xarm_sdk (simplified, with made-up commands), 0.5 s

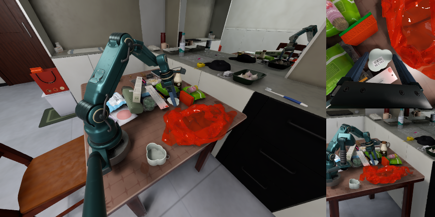R 384 82 63, 27 -19 -94, -63 -77 -3, 72. Camera 46 -327 419, 42 66 -62, 85 -53 0
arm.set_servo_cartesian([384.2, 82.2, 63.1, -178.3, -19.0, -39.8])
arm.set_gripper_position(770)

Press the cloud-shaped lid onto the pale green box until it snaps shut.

arm.set_servo_cartesian([354.6, 68.1, 133.3, -167.1, -4.1, -79.7])
arm.set_gripper_position(664)
